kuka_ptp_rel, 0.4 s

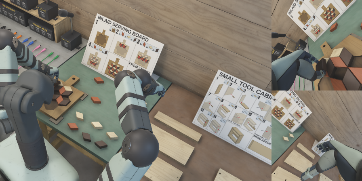R joints 156 12 57 92 62 -27 -11, 504 -62 335, 0 0 -100, 100 0 0, 81, tips 13 -10 103, 18 89 104, 3 90 105, -11 90 102. L joints 155 29 -34 119 -7 11 -21, 431 470 69, 1 0 -100, -92 -40 -1, 15, tips 13 -21 104, 13 -59 105, 6 -38 53, -9 -36 47. Torso joints 688. Base. Camera -114 -440 1145, 55 40 -73, 67 -73 10

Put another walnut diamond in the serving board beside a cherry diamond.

R: PTP_REL {A1 -0.04, A2 -0.07, A3 -0.06, A4 -0.20, A5 -0.01, A6 -0.08, A7 -0.12}
L: PTP_REL {A1 0.64, A2 -4.51, A3 -2.81, A4 8.53, A5 4.75, A6 7.25, A7 14.08}
L: GRIP(0.0)
